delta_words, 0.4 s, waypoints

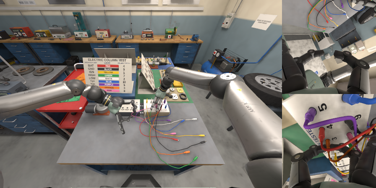R 126 610 536, -26 96 2, -26 -5 -96, 6, tips 0 -14 128, 23 102 130, 0 9 131, -23 104 128. L -39 444 294, 83 53 -18, 48 -51 71, 22, tips 0 21 129, 23 -103 129, 0 -19 130, -23 -102 130. Base. Head 0 44. Camera 689, 0 70 72, 100 0 0

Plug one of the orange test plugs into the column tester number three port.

R tipaway 0 close 6t500517488i500501499m500471477r500500500 L down 2 away 2 tipnear 1 close 1t500501500i500500500m500500500r500500500 B500500500 E499500
